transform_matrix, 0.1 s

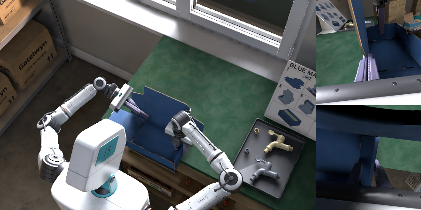R 445 -112 789, 0 0 -100, 2 -100 0, 32. L 519 106 796, 2 -94 -34, -100 -2 0, 2. Base. Camera -314 -509 2549, 44 29 -85, 50 -86 -3
right matrix: 1.000 0.016 0.003 0.445 0.016 -1.000 0.000 -0.112 0.003 0.000 -1.000 0.789; gripper: 0.032
left matrix: 0.003 -1.000 0.020 0.519 -0.343 -0.020 -0.939 0.106 0.939 -0.004 -0.343 0.796; gripper: 0.002
base: 0.000 0.000 0.000

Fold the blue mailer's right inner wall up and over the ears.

right matrix: 1.000 0.016 -0.006 0.444 0.016 -1.000 0.001 -0.114 -0.005 -0.001 -1.000 0.787; gripper: 0.029
left matrix: 0.003 -1.000 0.019 0.518 -0.346 -0.019 -0.938 0.106 0.938 -0.004 -0.346 0.793; gripper: 0.000
